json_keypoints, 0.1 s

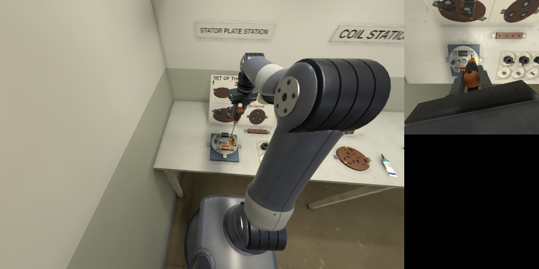R 509 34 1082, -1 0 -100, 31 -95 0, 31. Base. Head 6 53. Camera 15 161 1531, 60 6 -80, 10 -100 0
{"arm": {"points": [509.3, 34.3, 1202.3, 500.7, 58.7, 1082.3, 516.6, 10.2, 1082.2]}, "base": [0.0, 0.0, 0.000], "head": [0.098, 0.918]}

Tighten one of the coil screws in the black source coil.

{"arm": {"points": [509.4, 34.5, 1202.8, 501.9, 41.3, 1082.9, 516.6, 27.7, 1082.8]}, "base": [0.0, 0.1, 0.000], "head": [0.097, 0.918]}
